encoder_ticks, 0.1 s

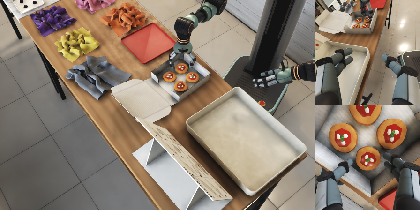R joints 29 6 81 10 -103 61, 589 -265 838, 12 6 -99, 49 -87 0, 73, tips 0 -45 146, 12 44 146, -12 48 147. L joints 24 11 92 64 -97 6, 560 118 954, 15 -79 -60, -96 4 -29, 69, tips 0 44 146, 12 -42 146, -12 -43 147. Torso joints 706. Base. Camera 1581 282 2133, -46 -33 -82, -55 83 -3
2378,2117,2971,2157,876,2742,73,0,-45,146,12,44,146,-12,48,147,2324,2175,3099,2775,941,2121,69,0,44,146,12,-42,146,-12,-43,147,706,0,0,2048

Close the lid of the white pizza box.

2401,2121,3009,2163,815,2749,72,0,-45,146,12,44,146,-12,45,147,2324,2175,3099,2775,941,2121,70,0,44,146,12,-43,146,-12,-43,147,706,0,0,2048
